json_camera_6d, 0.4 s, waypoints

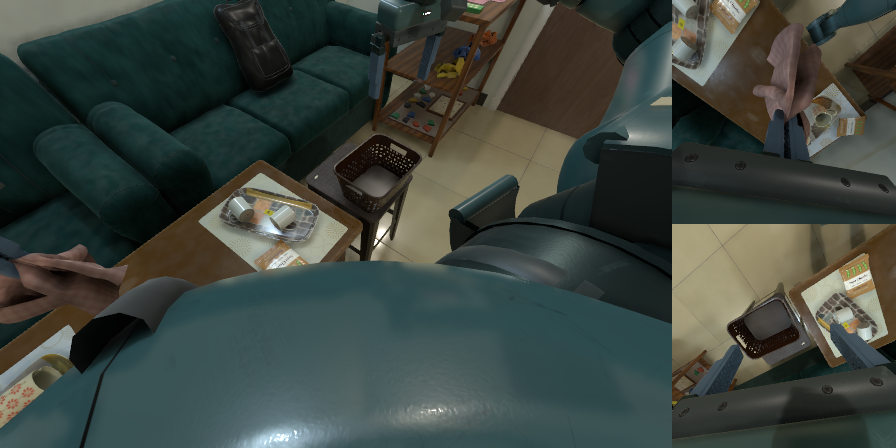R 119 -268 468, 0 55 84, -84 46 -30, 110. L -359 46 282, 0 55 83, -12 83 -55, 3. Base. Head -33 57. Camera 1234, 0 -55 -84
{"right": {"position": [0.119, -0.268, 0.468], "rotation": [0.548, 0.700, -0.458, -0.837, 0.459, -0.300], "gripper": 0.110}, "left": {"position": [-0.359, 0.046, 0.282], "rotation": [0.993, 0.099, -0.065, -0.119, 0.827, -0.550], "gripper": 0.003}, "base": [0.000, 0.000, 0.000], "head": [-0.580, 0.992]}

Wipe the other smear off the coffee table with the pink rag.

{"right": {"position": [0.120, -0.242, 0.507], "rotation": [0.548, 0.700, -0.458, -0.837, 0.458, -0.300], "gripper": 0.110}, "left": {"position": [-0.359, 0.072, 0.322], "rotation": [0.993, 0.100, -0.066, -0.120, 0.827, -0.550], "gripper": 0.000}, "base": [0.000, 0.000, 0.000], "head": [-0.580, 0.992]}
